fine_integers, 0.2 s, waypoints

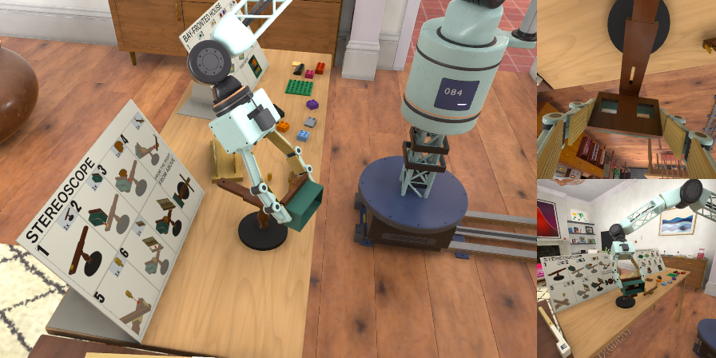R 862 -503 161, 25 59 -77, -92 39 -1, 109. Camera 1550 -472 822, -74 -10 -66, -15 99 2
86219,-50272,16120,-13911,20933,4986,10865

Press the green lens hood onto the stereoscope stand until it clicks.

86334,-49954,14170,-13906,20929,4991,9746
